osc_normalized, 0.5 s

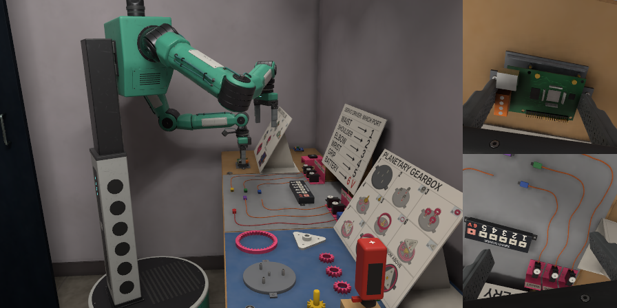R 455 -351 288, 0 0 -100, 0 100 0, 110. L 538 -7 37, 0 -1 -100, 43 90 0, 91. Base. Camera -374 -1618 563, 45 86 -26, 88 -47 -3

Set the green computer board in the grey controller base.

[0.000, 0.000, 0.000, 0.000, 0.000, 0.000, -1.00, -0.002, -0.001, -0.068, 0.001, 0.001, -0.014, -0.48, 0.000, 0.000, 0.000]
